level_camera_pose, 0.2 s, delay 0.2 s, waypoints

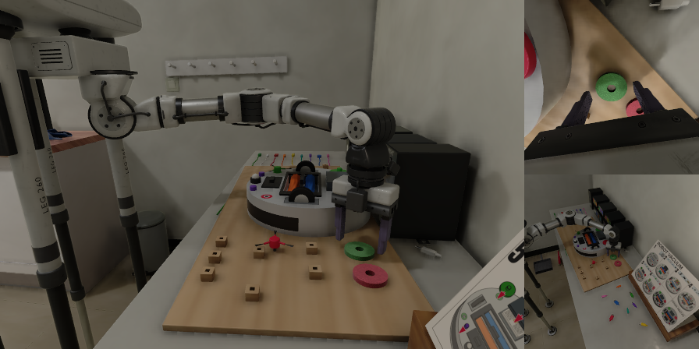R 188 297 521, 0 100 0, 76 0 -64, 74. Base. Camera 339, -1 29 96, 100 2 0
R547574380500600500576500436074 B500500500

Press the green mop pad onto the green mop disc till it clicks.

R547578380500600500576500435074
